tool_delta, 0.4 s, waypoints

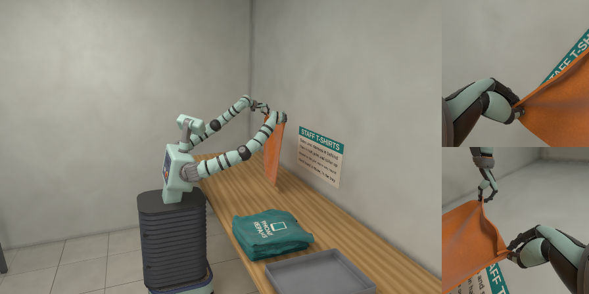R 406 442 1877, 43 72 54, 22 -67 71, 0, tips 13 39 103, 21 48 105, 3 42 102. L 329 442 2125, 45 86 25, -82 51 -26, 0, tips 14 -34 103, 17 -47 105, 4 -46 104. Base. Camera 960, 0 31 95, 100 1 0

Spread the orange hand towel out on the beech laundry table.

R498499500500500500500t502516492i495487494m500498499 L502500500500500500500t502481491i500512495m500505498 B500555500
